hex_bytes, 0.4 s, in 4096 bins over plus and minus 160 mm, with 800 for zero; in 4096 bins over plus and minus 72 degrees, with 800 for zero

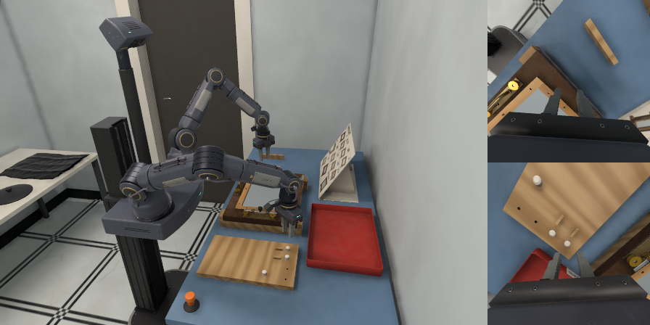R 129 798 979, 0 100 0, -53 0 85, 31. L 72 754 1553, 1 100 0, 87 -1 50, 31. Base. Camera 907, -2 45 89, 100 5 0

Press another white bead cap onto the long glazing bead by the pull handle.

8067C09DF800800800B81800800800800800800B81800800800
